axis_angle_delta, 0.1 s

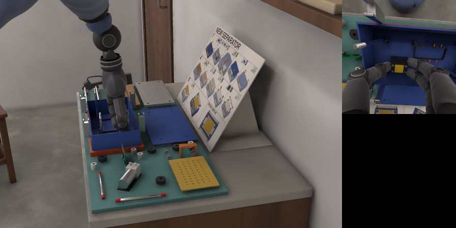R 644 -25 61, 9 1 -100, -5 100 0, 39, tips 0 -31 176, 15 31 178, -15 30 178. Base. Camera 580 -1284 650, 15 90 -41, 98 -18 -2

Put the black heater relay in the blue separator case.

position: 0.0 0.0 0.0; rotation: 0.25 -0.97 -0.01 0.2; gripper: 2.4; thumb: 0.0 1.4 -0.4; index: 0.0 -1.0 -0.2; middle: 0.0 -1.2 -0.3
base: 0.0 0.0 0.0
